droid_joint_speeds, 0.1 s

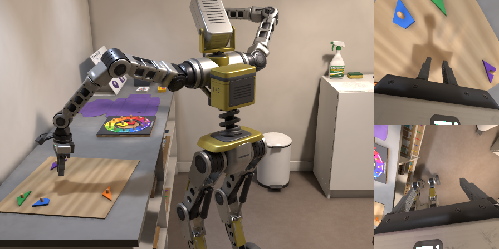R joints -30 133 49 103 -52 91 -138, 394 -249 355, 0 0 -100, 0 -100 0, 110. L joints 26 118 -91 81 -44 34 24, 99 716 71, 4 17 -99, 99 -17 1, 28. Torso joints 413. Base. Camera -1405 1116 794, 78 -51 -35, -56 -83 -3

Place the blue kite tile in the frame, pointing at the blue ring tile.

[0.00, 0.00, 0.00, 0.00, 0.00, 0.00, 0.00, 0.00, 0.28, -0.46, -0.59, -1.24, 0.66, 0.45, 0.05, 0.75, 0.000, 0.000, 0.000, 0.00]
